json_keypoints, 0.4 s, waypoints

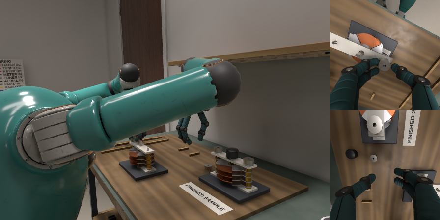R 502 -87 127, 0 1 -100, -100 -7 0, 40, tips 0 -29 145, 12 28 147, -12 27 146. L 354 84 121, 2 -1 -100, -36 93 -2, 26, tips 0 22 146, 12 -22 147, -12 -20 146. Base. Camera 40 -736 346, 47 87 -15, 87 -48 -4
{"right": {"points": [501.8, -87.7, 247.3, 531.7, -84.9, 127.4, 472.1, -89.1, 127.3], "thumb": [0.0, -29.3, 145.5], "index": [11.5, 27.7, 146.5], "middle": [-11.5, 27.4, 146.4]}, "left": {"points": [351.1, 85.7, 241.1, 345.1, 105.6, 120.7, 361.9, 62.7, 121.6], "thumb": [0.0, 22.3, 145.6], "index": [11.5, -21.6, 147.2], "middle": [-11.5, -20.1, 146.3]}, "base": [0.0, 0.0, 0.000]}

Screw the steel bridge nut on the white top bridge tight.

{"right": {"points": [501.8, -87.8, 247.7, 531.9, -85.1, 127.7, 471.9, -89.3, 127.7], "thumb": [0.0, -29.4, 145.1], "index": [11.5, 27.5, 146.6], "middle": [-11.5, 27.4, 146.0]}, "left": {"points": [349.2, 83.5, 240.8, 327.8, 90.8, 120.3, 375.2, 74.5, 121.3], "thumb": [0.0, 24.4, 145.6], "index": [11.5, -23.7, 146.2], "middle": [-11.5, -22.8, 146.2]}, "base": [-0.1, 0.0, 0.000]}
